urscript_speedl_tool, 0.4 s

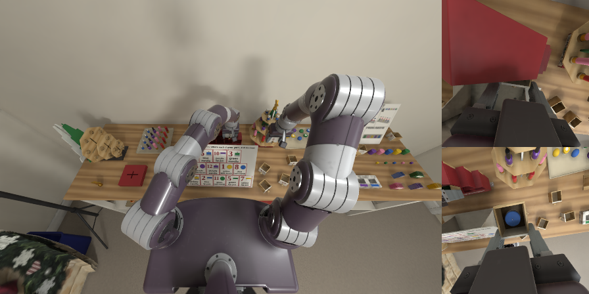R 267 609 439, 0 98 18, 100 0 -1, 52. L 55 739 561, 1 98 17, 100 -1 -1, 62. Base. Head 0 57. Camera 939, 0 84 54, 100 0 0

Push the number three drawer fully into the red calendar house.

speedl(in_tool([-0.002, 0.000, -0.001, 0.00, 0.00, 0.00]), a=5) # right
rq_move(141) # right
speedl(in_tool([-0.025, 0.000, -0.007, 0.00, 0.00, 0.00]), a=5) # left
rq_move(88) # left
set_base([0.000, 0.000, 0.000])
set_head([0.00, 0.00])
